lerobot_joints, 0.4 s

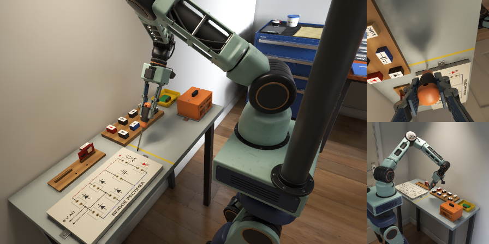R joints -20 53 -55 107 70 82 21, 479 -23 143, 0 53 -85, -100 -1 0, 31. Torso joints 422. Base. Camera -75 551 655, 45 -67 -59, -85 -53 -4
{"j1.pos": -19.8, "j2.pos": 52.9, "j3.pos": -55.3, "j4.pos": 106.6, "j5.pos": 69.7, "j6.pos": 81.8, "j7.pos": 21.0, "grip.pos": 22, "t1.pos": 422.0, "forward.pos": 0.0, "left.pos": 0.0, "turn_left.pos": 0.0}

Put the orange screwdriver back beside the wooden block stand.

{"j1.pos": -13.6, "j2.pos": 57.4, "j3.pos": -52.6, "j4.pos": 103.6, "j5.pos": 70.6, "j6.pos": 81.4, "j7.pos": 17.0, "grip.pos": 20, "t1.pos": 421.9, "forward.pos": -0.1, "left.pos": 0.0, "turn_left.pos": 0.0}
